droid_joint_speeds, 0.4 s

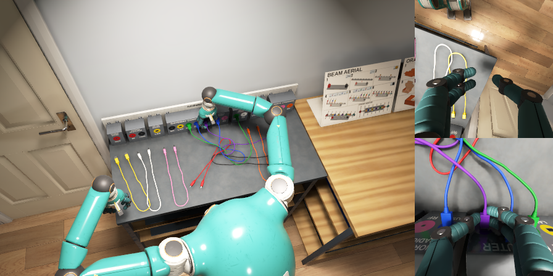R joints 110 63 -77 81 99 -88 -36, 587 -221 70, 2 4 -100, 19 98 4, 8, tips 0 -12 144, 12 11 145, -12 13 146. L joints 98 103 -55 124 112 -95 -41, 379 328 148, 1 -1 -100, 0 100 -1, 27, tips 0 23 146, 12 -21 147, -12 -21 147. Torso joints 409. Base. Camera -160 270 1384, 44 -29 -85, -53 -85 2

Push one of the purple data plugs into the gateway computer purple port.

[0.00, 0.00, 0.00, 0.00, 0.00, 0.00, 0.00, 1.00, 0.000, -0.003, 0.002, 0.000, 0.000, 0.000, 0.000, 0.001, 0.003, 0.00, 0.00, 0.00, 0.00, 0.00, 0.00, 0.00, 0.79, 0.000, 0.000, 0.000, 0.000, 0.000, 0.000, 0.000, 0.000, 0.000, 0.000, 0.000, 0.000, 0.000]
